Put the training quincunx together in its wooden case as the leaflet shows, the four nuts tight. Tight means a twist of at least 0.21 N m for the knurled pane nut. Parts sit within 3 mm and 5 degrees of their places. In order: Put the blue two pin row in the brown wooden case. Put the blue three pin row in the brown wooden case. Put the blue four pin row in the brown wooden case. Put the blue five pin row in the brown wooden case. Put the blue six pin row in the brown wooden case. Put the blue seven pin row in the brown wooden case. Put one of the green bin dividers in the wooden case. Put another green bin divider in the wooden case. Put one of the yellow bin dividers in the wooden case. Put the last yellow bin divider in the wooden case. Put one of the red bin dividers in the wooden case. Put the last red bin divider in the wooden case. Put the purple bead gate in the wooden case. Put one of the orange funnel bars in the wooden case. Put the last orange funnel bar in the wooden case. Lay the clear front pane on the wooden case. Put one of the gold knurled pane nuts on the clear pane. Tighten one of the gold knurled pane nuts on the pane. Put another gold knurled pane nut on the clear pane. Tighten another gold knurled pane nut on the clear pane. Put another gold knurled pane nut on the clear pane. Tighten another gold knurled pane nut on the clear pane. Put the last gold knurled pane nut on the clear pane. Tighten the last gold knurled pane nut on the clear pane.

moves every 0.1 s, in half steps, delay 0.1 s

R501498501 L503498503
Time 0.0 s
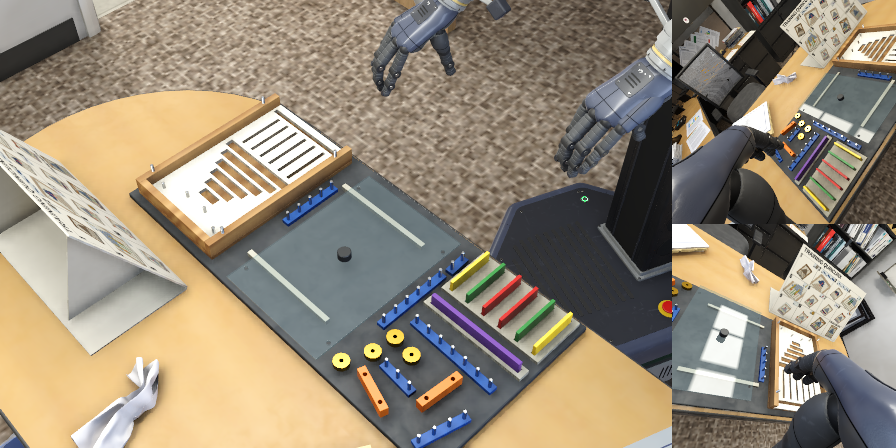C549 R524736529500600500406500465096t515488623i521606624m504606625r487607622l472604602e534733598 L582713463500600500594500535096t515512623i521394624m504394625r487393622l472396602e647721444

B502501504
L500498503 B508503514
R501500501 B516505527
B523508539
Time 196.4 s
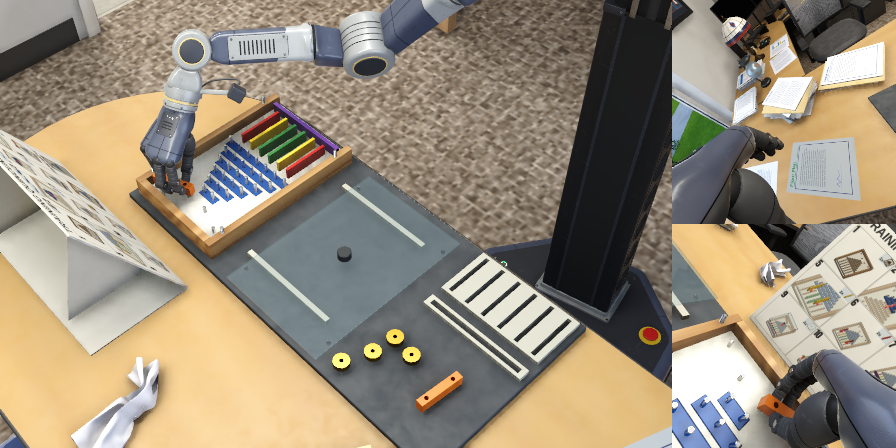C549 R420782517498600497455497411009t515535624i524559625m506559625r490542556l478542551e505741558 L624694407500600500558500582096t515512623i521394624m504394625r487393622l472396602e689702428

R504498499
R504500502
R504500504
R503502503
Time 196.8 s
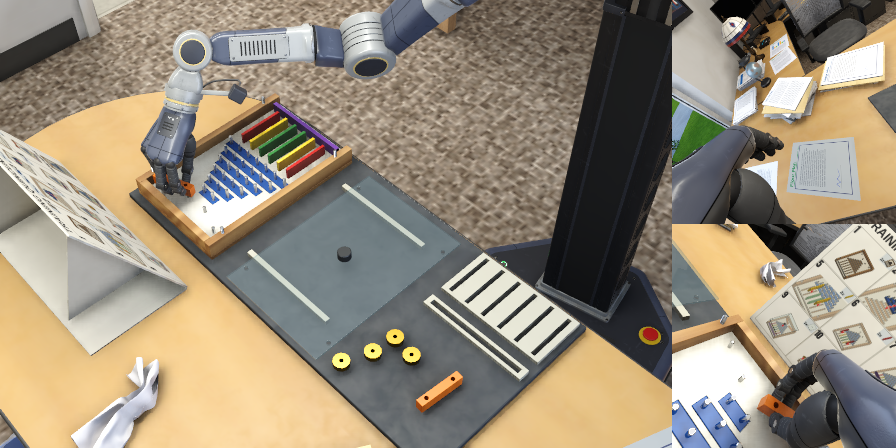C549 R421782517498600497455497411009t515535624i524559625m506559625r490542556l478542551e505742558 L624694407500600500558500582096t515512623i521394624m504394625r487393622l472396602e689702428

R500504500
R500508500
R501510501
R501510501
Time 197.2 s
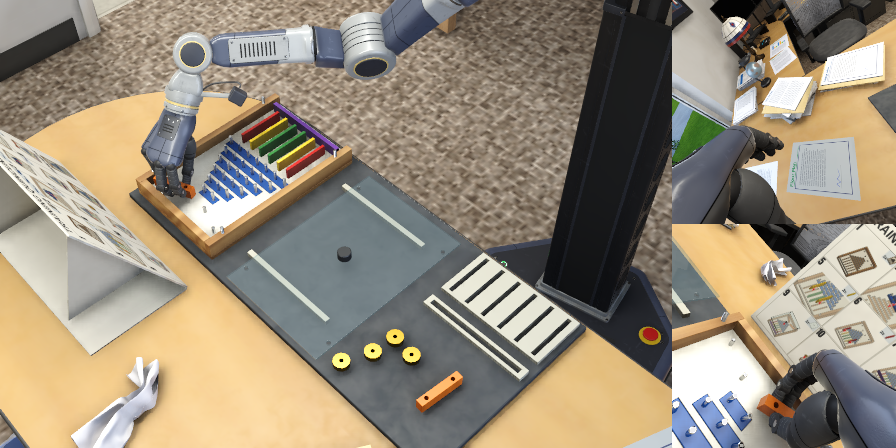C549 R420784517498600497455497411009t515535624i524559625m506559625r490542556l478542551e505742558 L624694407500600500558500582096t515512623i521394624m504394625r487393622l472396602e689702428

R501506501
hold
R501500501
hold
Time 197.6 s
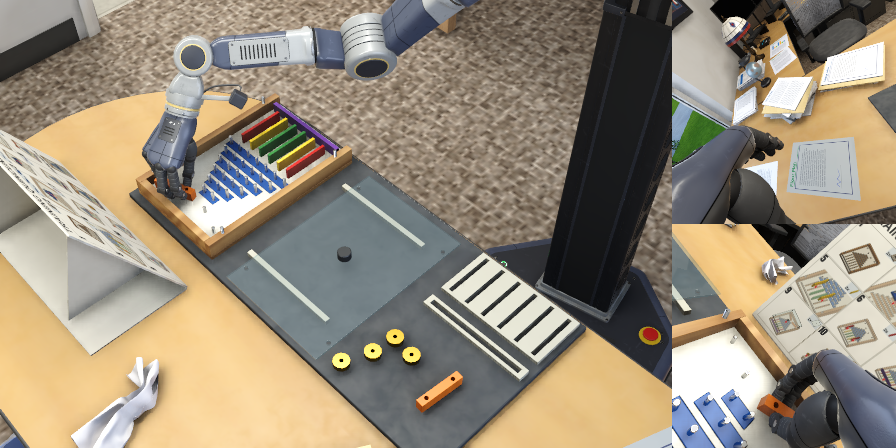C549 R421785517498600497455497411009t515535624i524559625m506559625r490542556l478542551e505742557 L624694407500600500558500582096t515512623i521394624m504394625r487393622l472396602e689702428

hold
Rt500506498i500497499m500497499
R501498501t500501500i500499500m500499500
Rt500499500i500502500m500502500
R501496501t500498500i500503500m500503500
hold
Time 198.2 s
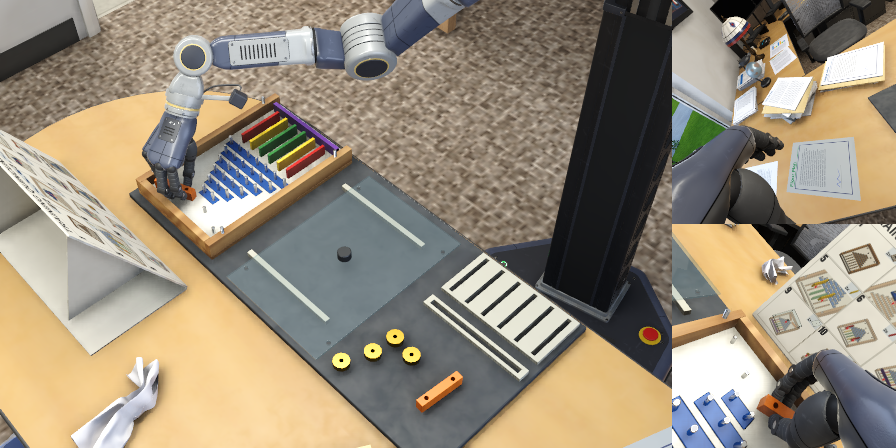C549 R421785517498600497455497411012t515533624i524561625m506560625r490542556l478542551e505742557 L624694407500600500558500582096t515512623i521394624m504394625r487393622l472396602e689703428

R500494500
R501486499
R503476500t500498500i500501500m500503500
R506460497r500499502l500499502
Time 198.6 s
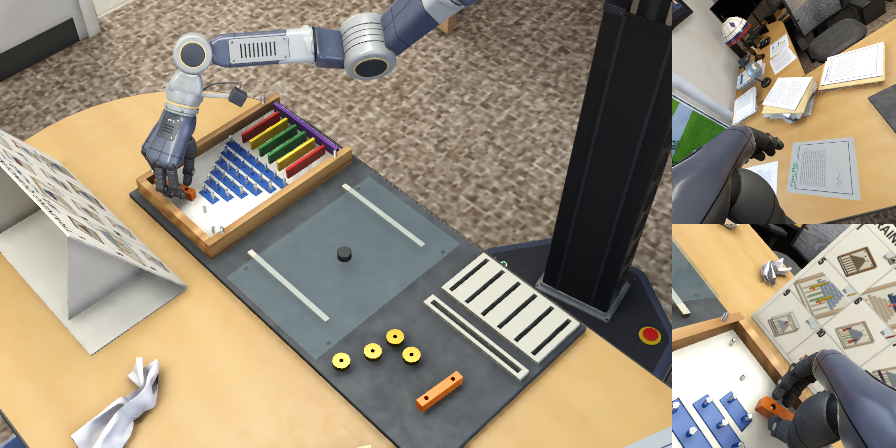C549 R421783517498600497455497411015t515532624i524562625m506562625r490542556l478542551e505742558 L624694407500600500558500582096t515512623i521394624m504394625r487393622l472396602e689702428

R513448490500498500500t500498500i500502500m500502500r500499504
R529454475500494500500t500498500r500497505l501498505e503502506
R545468457500492500500r500499506l500499504
R564480439500490500500l500500503
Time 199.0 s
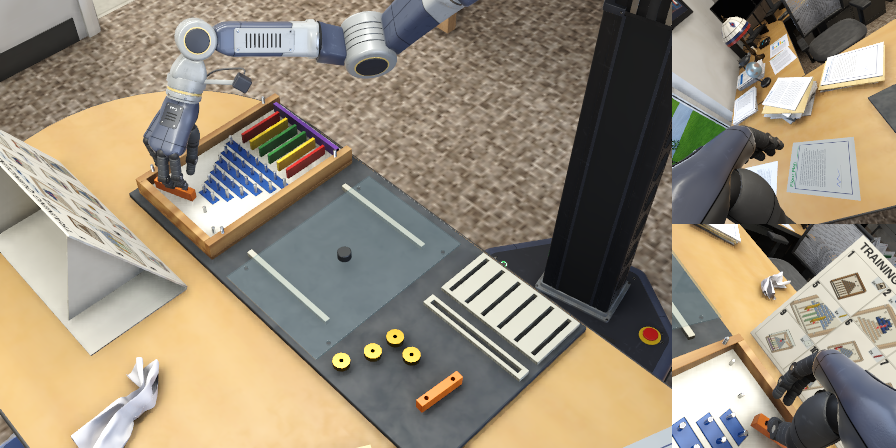C549 R425774513498600497457497410020t515529624i524564625m506564625r490540561l478540555e505742559 L624694407500600500558500582096t515512623i521394624m504394625r487393622l472396602e689702428

R577490424499486499500r500501503l500500502
R586496416500482497500r500500502
R587498414500480500500r500500502l500500501
R588500413500476500500l500500501
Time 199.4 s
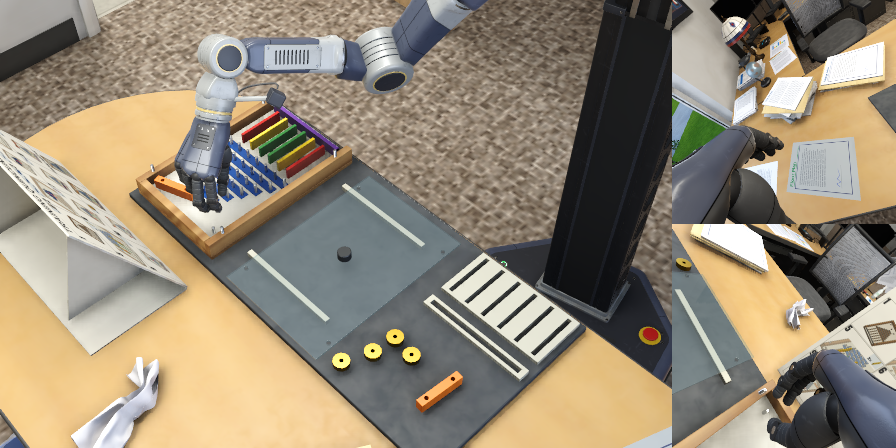C549 R440772498499600497466497406020t515529624i524565625m506564625r490540565l478540558e511748555 L624694407500600500558500582096t515512623i521394624m504394625r487393622l472396602e689702428

R587500414499474499500e513512482
R587498414499472499500
R588498416499472499500l501499501
R588498416500470500500
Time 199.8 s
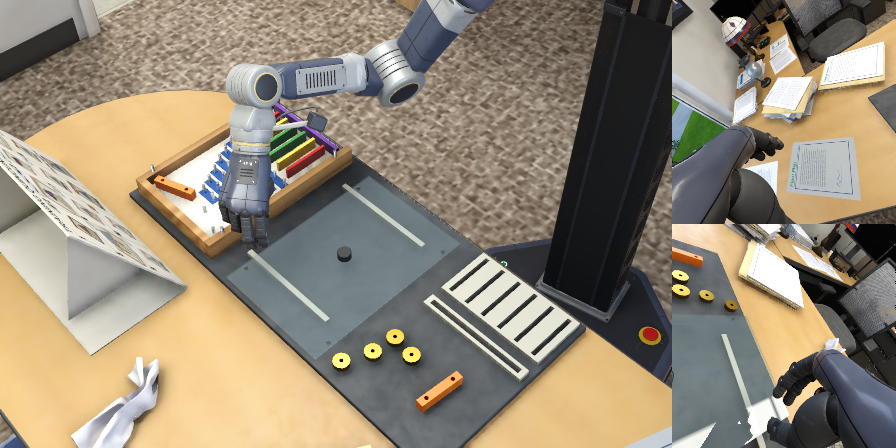C549 R462771476499600497488497401021t515529624i524565625m506564625r490540566l478540558e515751550 L624694407500600500558500582096t515512623i521394624m504394625r487393622l472396602e689702428

R587498414500470500500
R587500414499470499500
R587500414499470499500e487490466
R587498414499470501500
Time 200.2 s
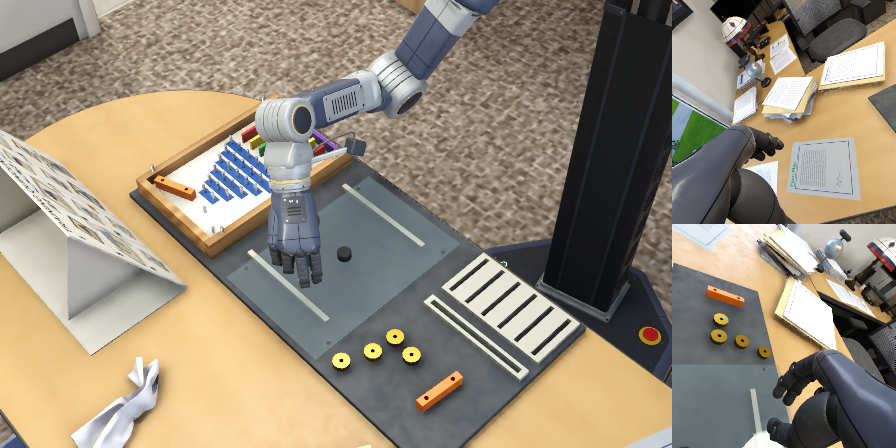C549 R479772459500600497508497400021t515529624i524565625m506564625r490540566l479539559e515751543 L624694407500600500558500582096t515512623i521394624m504394625r487393622l472396602e689702428

R586498416497470500500
R586498416499470499500
R587498414499472499500
R587498414499474501500
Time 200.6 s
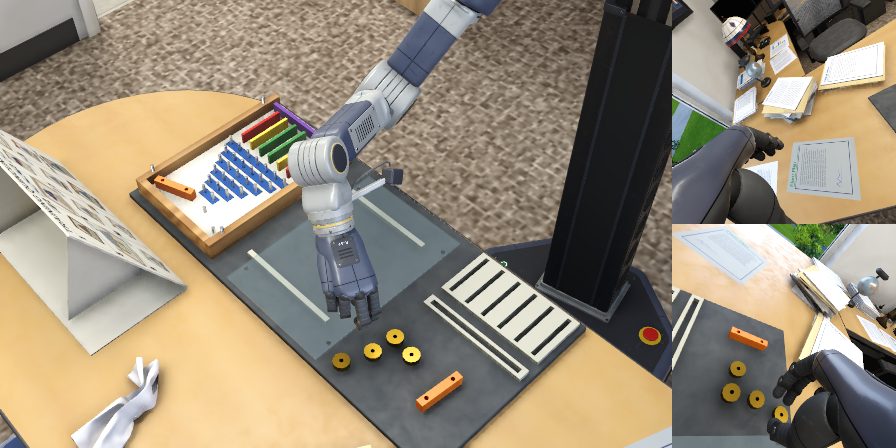C549 R501771437501600497534497406021t515529624i524565625m506564625r490540566l479539559e512748532 L624694407500600500558500582096t515512623i521394624m504394625r487393622l472396602e689702428

R584500417497476500500
R577504427499478499500e497470436
R564510439499480499500
R545518454497482500500
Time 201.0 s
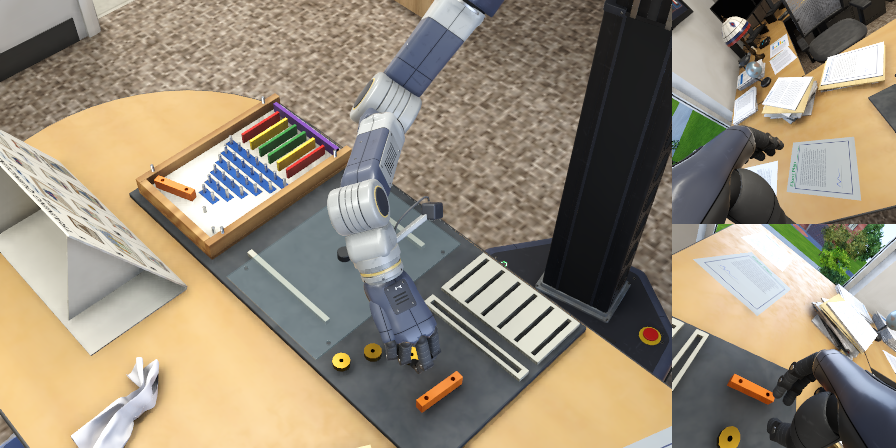C549 R517772421502600498549497413021t515529624i524565625m506564625r490540566l479539559e511742517 L624694407500600500558500582096t515512623i521394624m504394625r487393622l472396602e689702428

R529522470497486500500
R514522486497490500500
R506518497499494501500
R501512501500496500500
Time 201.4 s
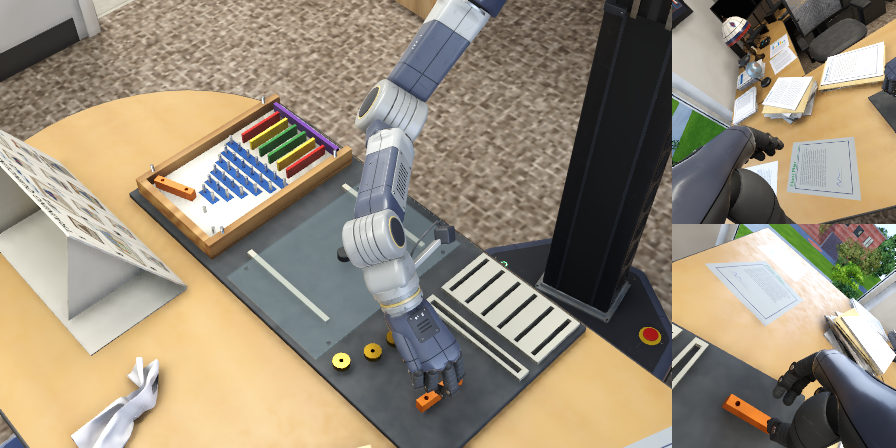C549 R525777413502600497559496419021t515529624i524565625m506565625r490540566l479539559e513739510 L625694407500600500558500582096t515512623i521394624m504394625r487393622l472396602e689702428

R500506503
hold
hold
hold
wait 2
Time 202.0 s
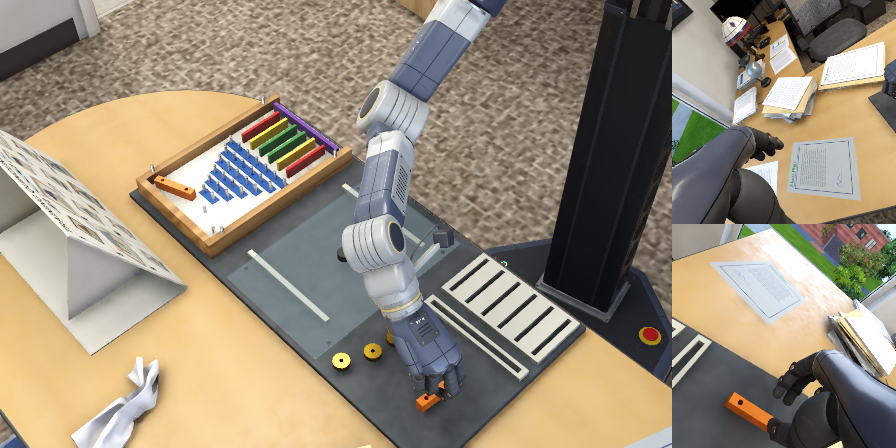C549 R525779413502600497560496420021t515529624i524565625m506564625r490540566l479539559e513739509 L624694407500600500558500582096t515512623i521394624m504394625r487393622l472396602e689702428

R498498504
hold
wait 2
R499508501
R497516503
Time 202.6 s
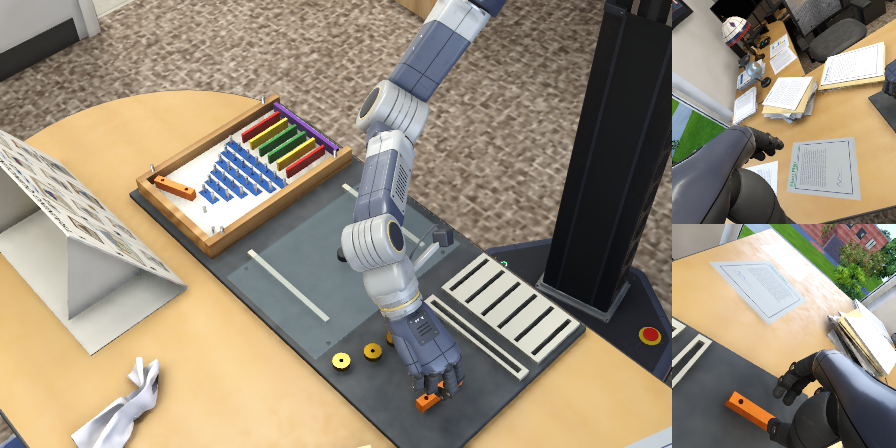C549 R525779413502600497560496420021t515529624i524565625m506565625r490540566l479539559e513739510 L624694407500600500558500582096t515512623i521394624m504394625r487393622l472396602e689702428

R500524503
R500530503
R500532503
R500526503t500503500i500497500m500496500
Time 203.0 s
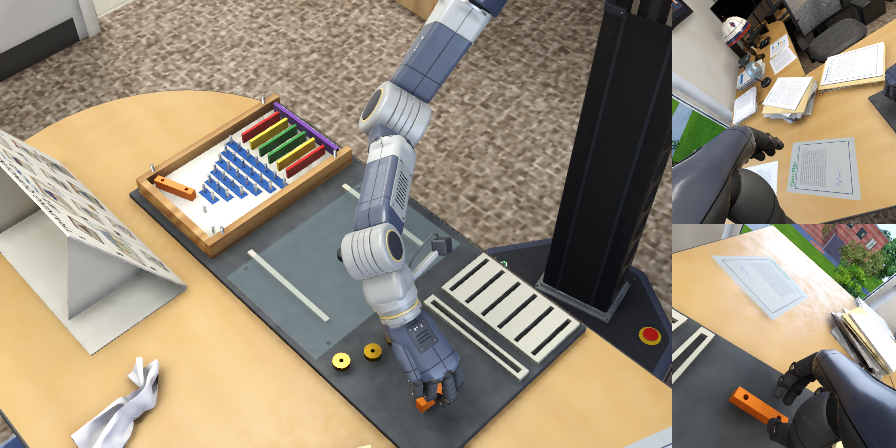C549 R525784413502600497560497420021t515529624i524565625m506565625r490540566l479539559e515740510 L624694407500600500558500582096t515512623i521394624m504394625r487393622l472396602e689702428

R500518503t500504500i500496500m500495500
R500512503t500504500i500496500m500495500
Rt500504500i500496500m500495500
Rt500504500i500496500m500499500
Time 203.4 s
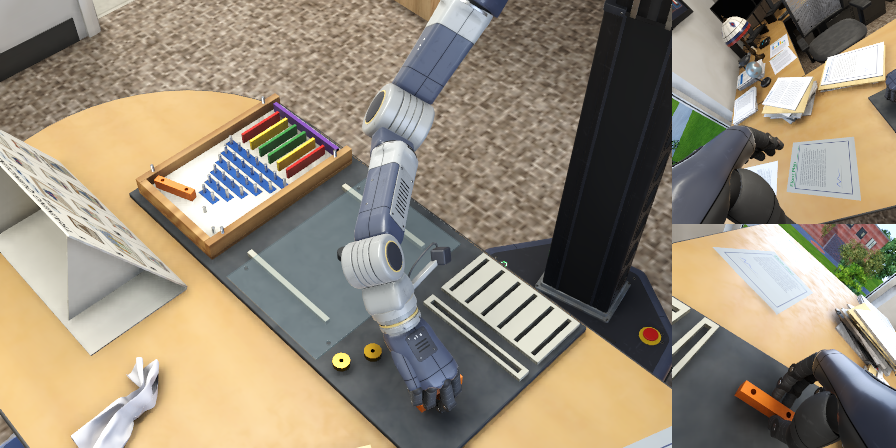C549 R524789413502600497560496420013t515532624i524561625m506560625r490540566l479539559e516741510 L624694407500600500558500582096t515512623i521394624m504394625r487393622l472396602e689702428

Rt500499500i500495500
Rt501504498i499498499m500497498
Rt501510497i499497498m499494498r500500497l500500498
Rt502516495i498496498m499493497
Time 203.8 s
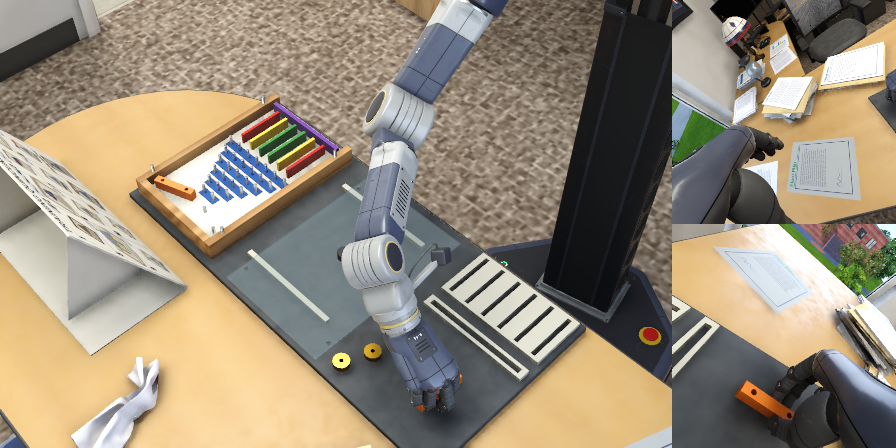C549 R525789413502600497560496420012t515532625i524558626m507560625r490540566l479539559e516741510 L625694407500600500558500582096t515512623i521394624m504394625r487393622l472396602e689702428

Rt501514496i499495498r500500497l501500497
R500488503i499494498r500500497
R500476503i499493498r500500497l501501498
R499460501r500500497l500500498
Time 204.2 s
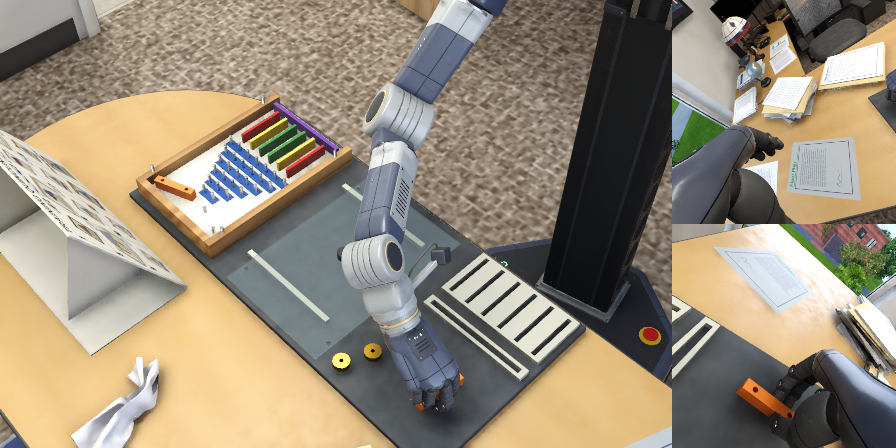C549 R525788413502600497560497420009t515534624i524559625m506558625r490540562l479539556e516741510 L624694407500600500558500582096t515512623i521394624m504394625r487393622l472396602e689702428

R497444503
R494438508i499494498r500500497l500500498
R487442518500502500500
R475452532500508500500e480498525
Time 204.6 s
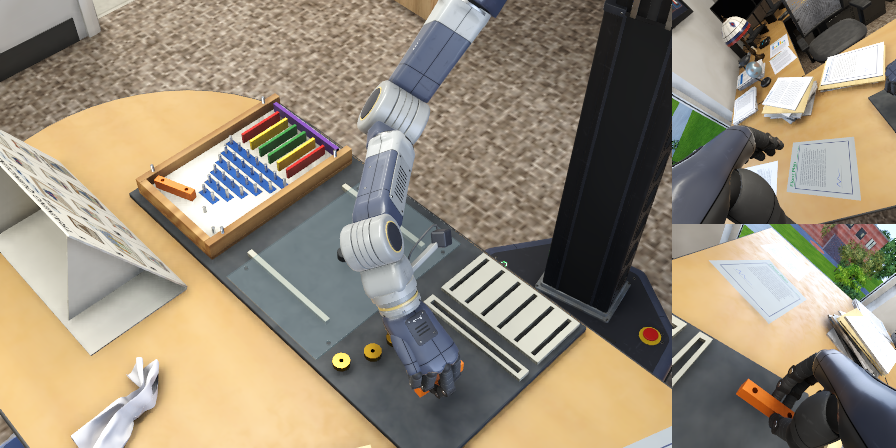C549 R524778414502600497560496420009t515534624i523559625m506558625r490540559l479539554e513739510 L624694407500600500558500582096t515512623i521394624m504394625r487393622l472396602e689702428

R461464549500514500500r499501498l500501498
R445478567501520499500
R432490579501528499500
R424496586500534500500t500513496r500502499l500501499
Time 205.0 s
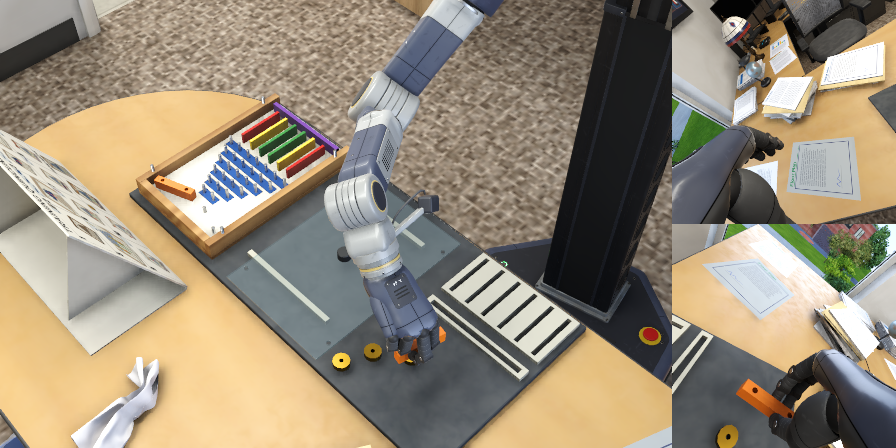C549 R515769424501600497551496414009t515534624i523559625m506558625r490541557l479541552e510742519 L624694407500600501558500582096t515512623i521394624m504394625r487393622l472396602e689702428

R421500591500538500500
R420500593501542499500
R421500591501546499500e524526563
R420500590500548500500
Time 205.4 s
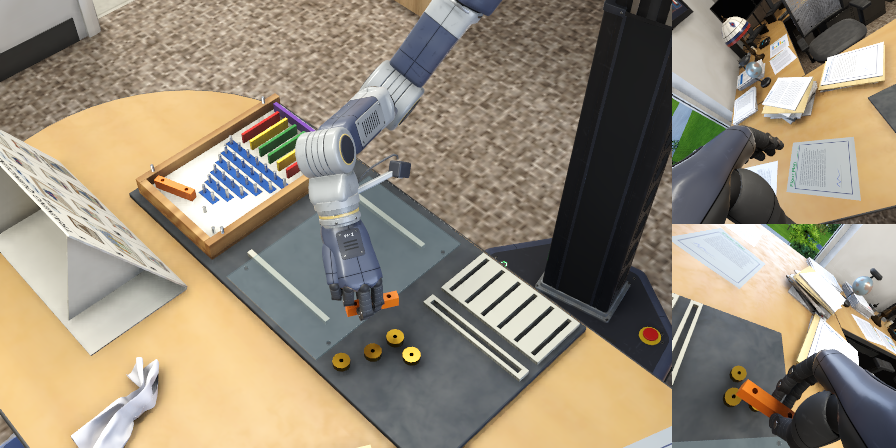C549 R500769441501600496528496404009t515534624i523559625m506558625r490542556l478541551e514750535 L624694407500600500558500582096t515512623i521394624m504394625r487393622l472396602e689703428

R420500590501550501500
R421500591503554500500
R421500591501554499500
R420500590500554500500
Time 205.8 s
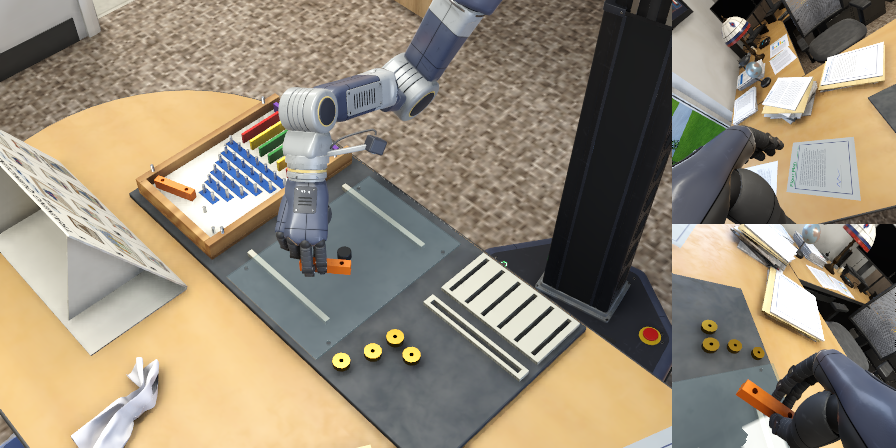C549 R480769463500600496485496401009t515534624i523559625m506558625r490543556l478542551e522755546 L624694407500600500558500582096t515512623i521394624m504394625r487393622l472396602e689703428

R420502590501554501500
R421500591503554500500
R421500591501552499500e502498517
R421500589500548500500
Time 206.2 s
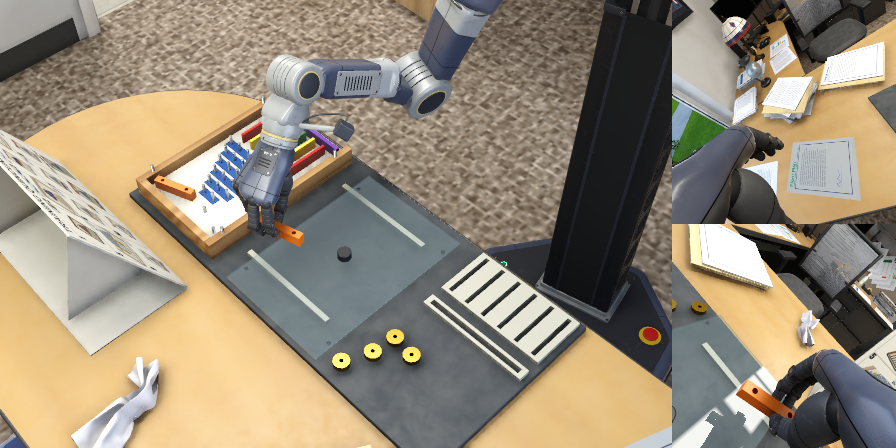C549 R462769483498600497446496416009t515534624i523559625m506558625r490543556l478542551e527757550 L624694407500600500558500582096t515512623i521394624m504394625r487393622l472396602e689703428

R424502586501546501500
R433504578501542501500
R445510564500538500500
R459516547500534500500
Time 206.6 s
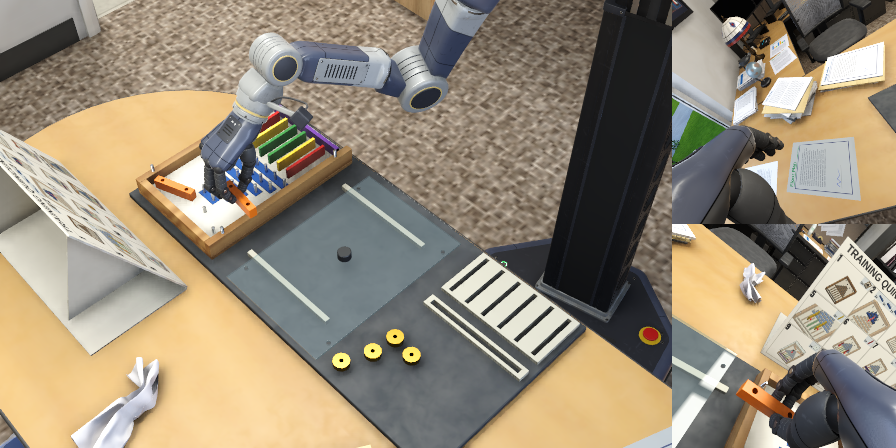C549 R447770500498600497422497437009t515534624i523559625m506558625r490543556l478542551e526756552 L624694407500600500558500582096t515512623i521394624m504394625r487393622l472396602e689702428

R474518533501528501500
R487518518501520501500
R494516508501514501500
R498512504
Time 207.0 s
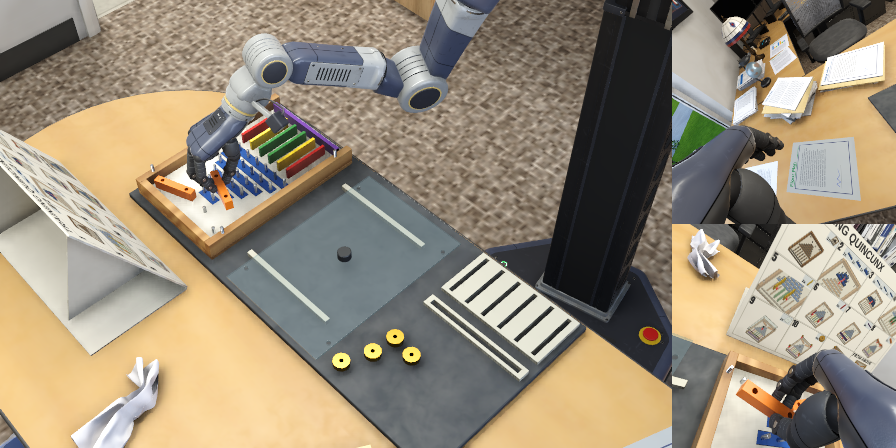C549 R439774510497600498409497459009t515534624i523559625m506558625r490543556l478542551e527757552 L624694407500600500558500582096t515512623i521394624m504394625r487393622l472396602e689702428

R501506501500502500500
hold
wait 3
R503498500
hold
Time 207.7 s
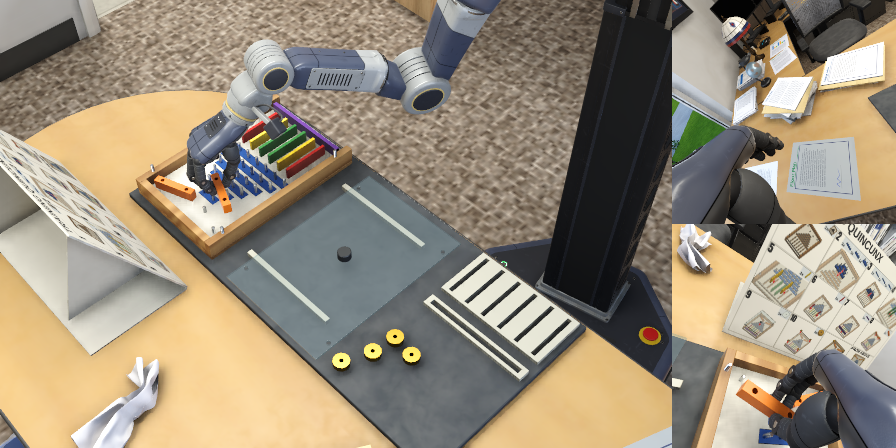C549 R438776510497600499408497462009t515534624i523559625m506558625r490543556l478542551e527757552 L624694407500600500558500582096t515512623i521394624m504394625r487393622l472396602e689702428

hold
hold
R493502493
R483506485499498499500
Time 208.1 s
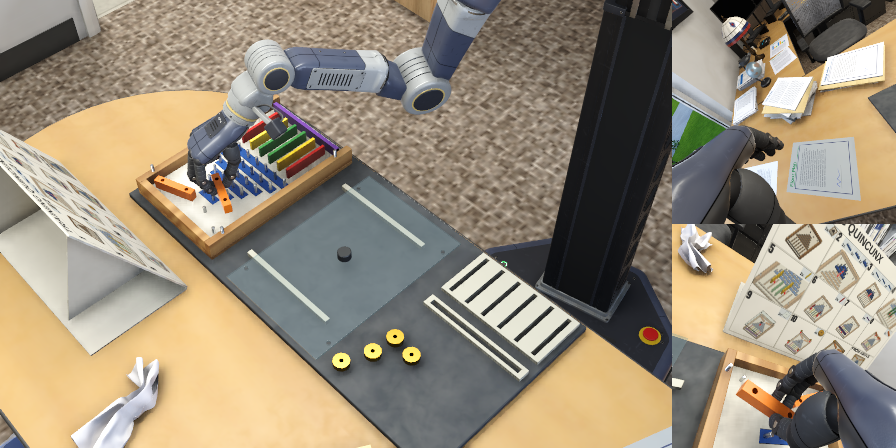C549 R439776510497600499408497462009t515534624i523559625m506558625r490543556l478542551e528757551 L624694407500600500558500582096t515512623i521394624m504394625r487393622l472396602e689702428

R476508478497496497500
R474512478497494497500
R479514481
R488516490
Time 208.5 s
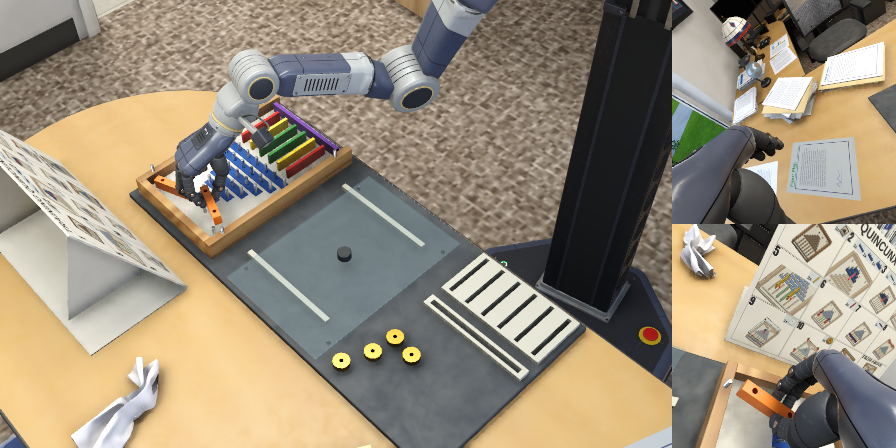C549 R433778504499600497409498459009t515534624i523559625m506558625r490543556l478542551e522755551 L624694407500600500558500582096t515512623i521394624m504394625r487393622l472396602e689702428

R496516496499500501500
R500512500
R501508504
hold
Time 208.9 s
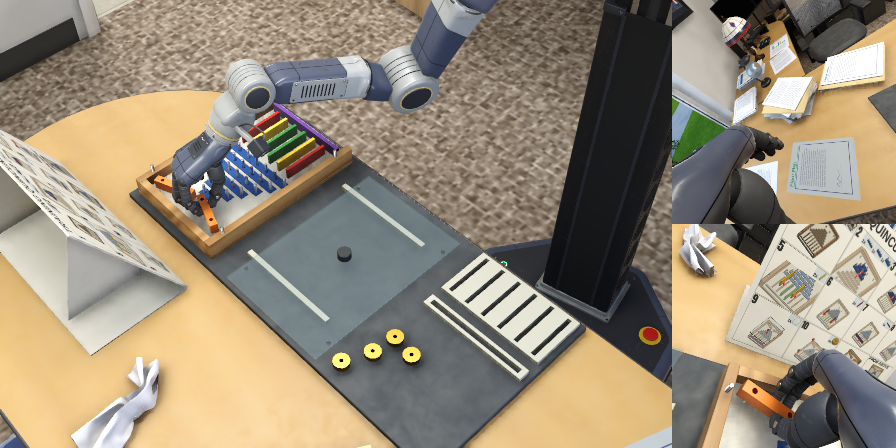C549 R432782503499600497409498459009t515534624i523559625m506558625r490543556l478542551e522755550 L624694407500600500558500582096t515512623i521394624m504394625r487393622l472396602e689702428

R499500501
R500500497
R503498497
R504498499
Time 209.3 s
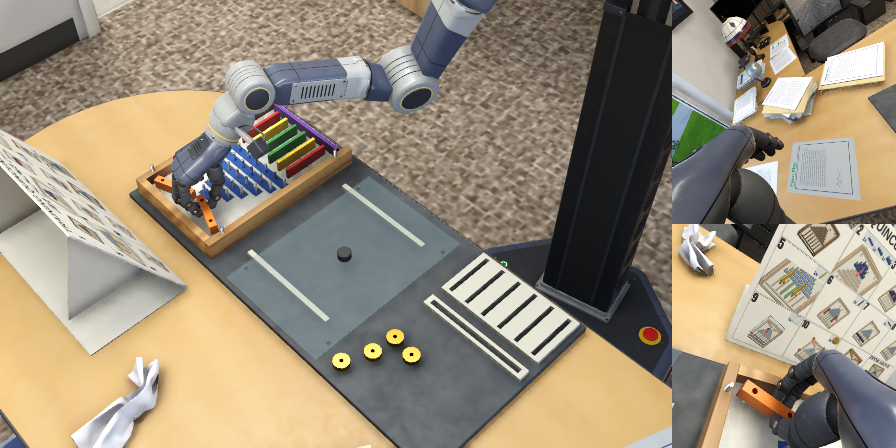C549 R432782503499600497409498459009t515534624i523559625m506558625r490543556l478542551e522755550 L624694407500600500558500582096t515512623i521394624m504394625r487393622l472396602e689702428

R504500502
hold
R501502501
R501506501
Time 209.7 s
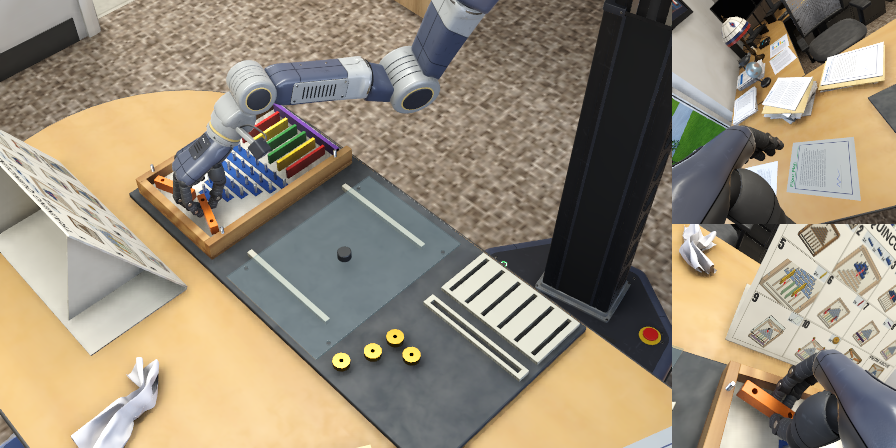C549 R432782503499600497409497459009t514534624i523559625m506558625r490543556l478542551e522755550 L624694407500600500558500582096t515512623i521394624m504394625r487393622l472396602e689702428

R500510500
R500510500e498500507
R501508501
R501508501
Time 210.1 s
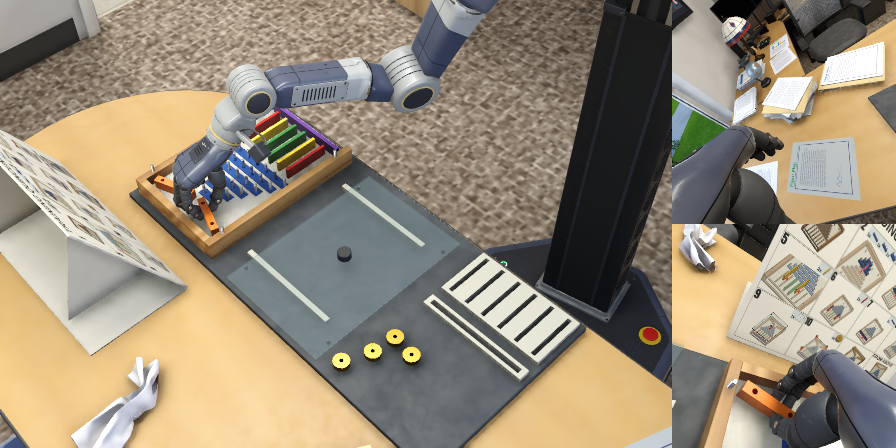C549 R432784503499600497409498459009t514534624i523559625m506558625r490543556l478542551e522755551 L624694407500600500558500582096t515512623i521394624m504394625r487393622l472396602e689703428

hold
hold
Rt500509497i499495498m500495498
R501498501t500503499i500498499m500498499
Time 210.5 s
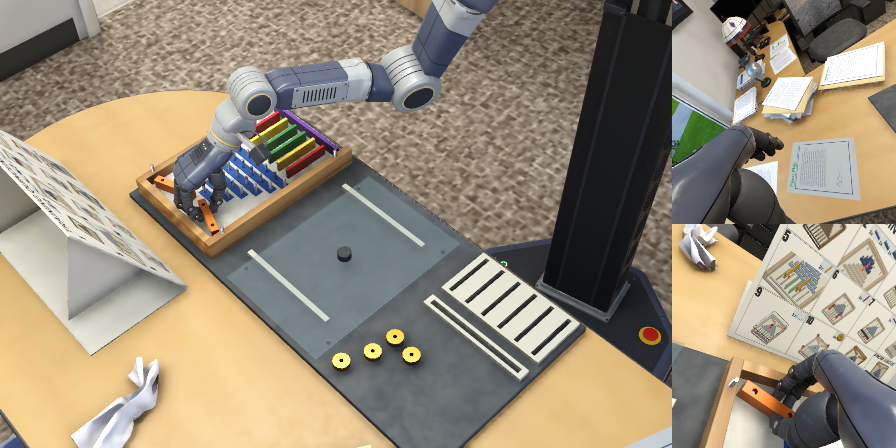C549 R432785503499600497409497459009t514534624i523559625m506558625r490543556l478542551e523755551 L624694407500600500558500582096t515512623i521394624m504394625r487393622l472396602e689702428

Rt500499500i500501500m500501500
R501496501t500498500i500502500m500502500
R501494501t500498500i500503500m500503500
R501494501
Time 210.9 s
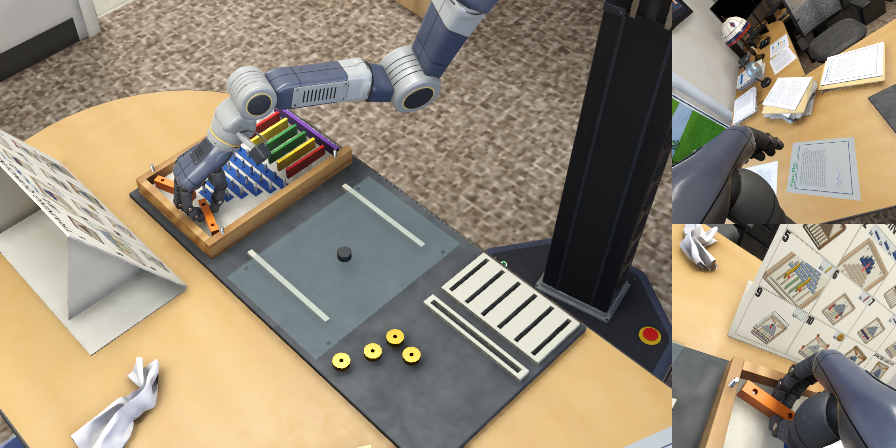C549 R432785503499600497409498459013t514532624i523560625m506560625r490543556l478542551e523755551 L624694407500600500558500582096t515512623i521394624m504394625r487393622l472396602e689703428

R500486503m500502500r500500501l500500501
R501476501t501496500i500504500m500505500r500500503l500499504
R504460499500498500500t501490500i500510500m500510500r500499503l501497504
R514450495500492500500m500509500r500498507l500499504
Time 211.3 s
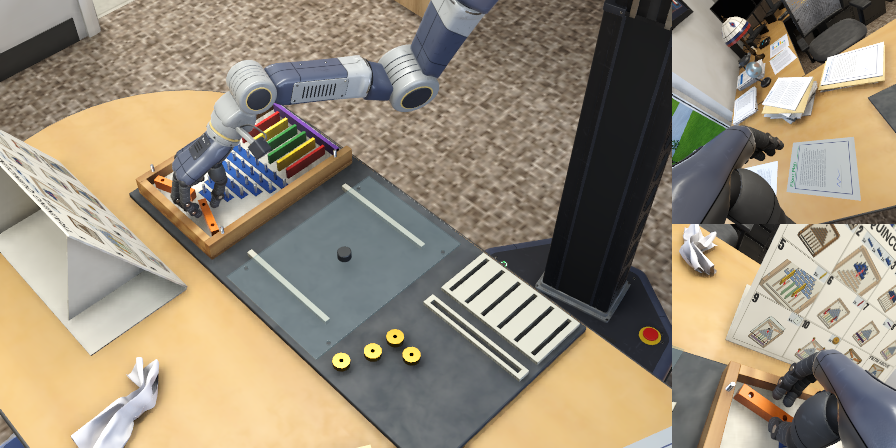C549 R432782503499600497409497459018t514530624i523563625m506563625r490542557l478541552e522755551 L624694407500600500558500582096t515512623i521394624m504394625r487393622l472396602e689702428

R537454487500478500500l500500503
R559468477500464500500r500500504l500500503
R581482467501448499500r500500502
R599492461501432499500r500500502l501500502
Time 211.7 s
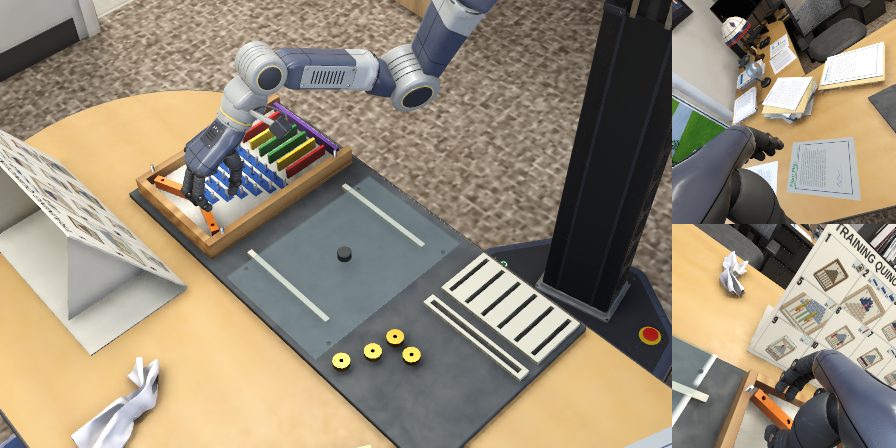C549 R442772499499600497420497440036t515521624i523572625m506572625r490541564l478540557e522755551 L624694407500600500558500582096t515512623i521394624m504394625r487393622l472396602e689702428

R609496457501422499500
R613498453501414499500
R614500452500408500500l500499501e500498506
R610502453500406500500e487494504
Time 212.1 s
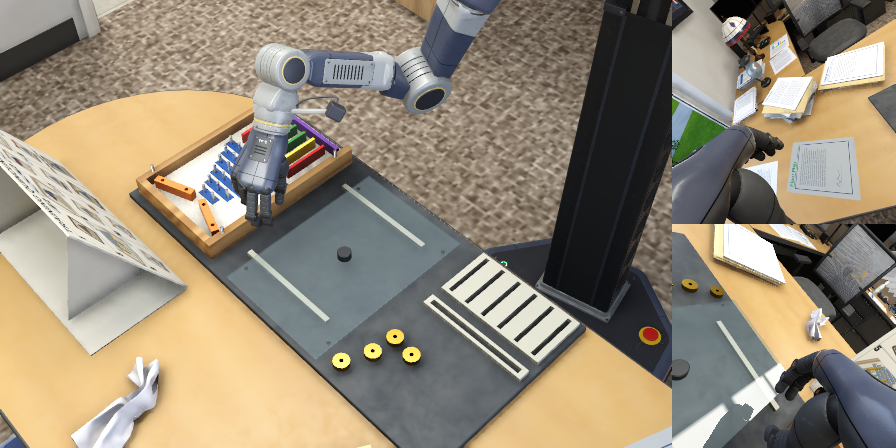C549 R466771489500600498469499405036t515521624i523572625m506572625r490541566l479540559e528757552 L624694407500600500558500582096t515512623i521394624m504394625r487393622l472396602e689702428

R599504461501410499500e476490498
R584506467501414499500
R566510473501422499500
R546512481500432500500
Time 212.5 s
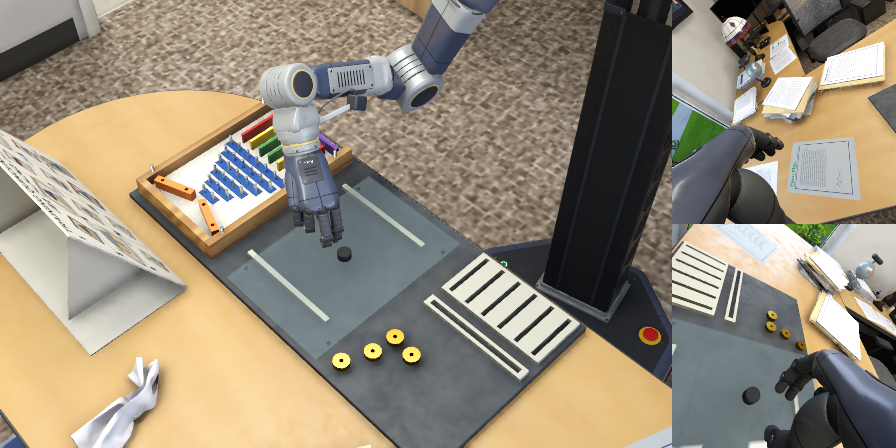C549 R487772481500600500535500406036t515521624i523572625m506572625r490541566l478539560e524755552 L624694407500600500558500582096t515512623i521394624m504394625r487393622l472396602e689702428

R529514489499446499500
R514514495499462499500
R506510500500480500500
R501504501500492500500
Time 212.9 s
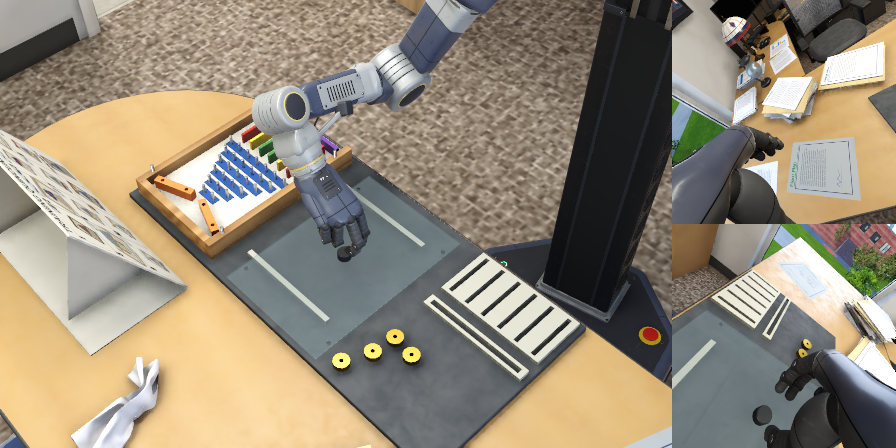C549 R492776478500600500566500425036t515521624i523572625m506572625r490541566l478539560e517752549 L624694407500600500558500582096t515512623i521394624m504394625r487393622l472396602e689702428

hold
hold
R500508503
R500518503
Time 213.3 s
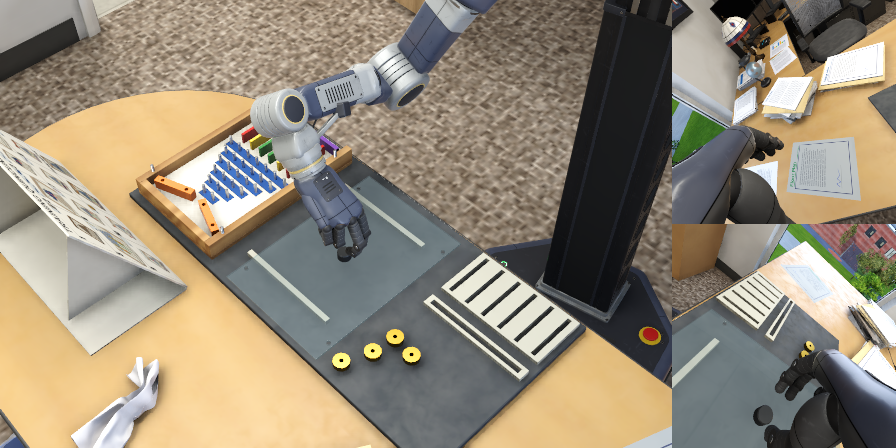C549 R492776478500600500568500426036t515521624i523572625m506572625r490541566l478539560e517752549 L624694407500600500558500582096t515512623i521394624m504394625r487393622l472396602e689702428

R500526503500502500500
R500530503
R501530501
R501526501t500503500i500497500m500496500
